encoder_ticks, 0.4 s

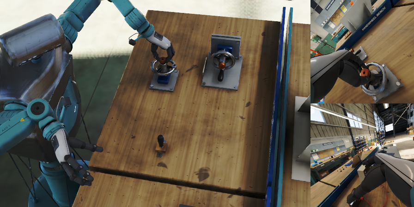R joints 23 113 24 132 60 -91 143, 452 -425 440, 87 -2 -49, 8 -98 18, 96, tips 15 -12 123, 21 106 124, 4 106 125. L joints 133 79 -121 129 66 -66 58, 464 332 136, -1 0 -100, -100 -5 1, 22, tips 15 -28 124, 24 -65 125, 6 -64 126. Torso joints 267. Base. Camera 852 -1076 1507, -20 63 -75, 97 22 -7
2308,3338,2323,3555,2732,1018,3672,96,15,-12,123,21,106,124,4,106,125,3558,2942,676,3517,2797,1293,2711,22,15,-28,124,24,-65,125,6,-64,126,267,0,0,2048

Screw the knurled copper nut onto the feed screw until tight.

2307,3339,2324,3554,2732,1018,3673,96,15,-12,123,21,106,124,4,106,125,3510,2971,715,3350,3198,1437,1932,7,16,-47,119,23,-56,122,6,-54,122,267,0,0,2048
